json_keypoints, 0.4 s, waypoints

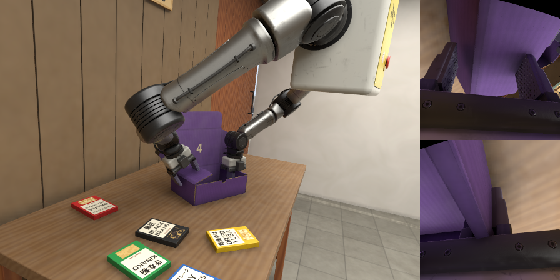R 379 -149 29, 0 0 -100, -31 -95 0, 9. L 452 71 90, -16 -51 -85, -26 -81 53, 76. Base. Camera -136 803 424, 55 -81 -21, -82 -57 8
{"right": {"points": [379.2, -149.2, 149.5, 383.6, -135.5, 29.5, 374.8, -163.0, 29.5]}, "left": {"points": [471.4, 132.4, 191.3, 439.5, 32.7, 115.4, 464.4, 110.1, 64.1]}, "base": [0.0, 0.0, 0.000]}

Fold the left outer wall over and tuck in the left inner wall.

{"right": {"points": [377.5, -149.2, 144.5, 380.6, -139.3, 24.5, 374.5, -158.4, 24.5]}, "left": {"points": [462.9, 107.6, 169.8, 440.1, 39.4, 69.5, 456.5, 89.8, 47.9]}}
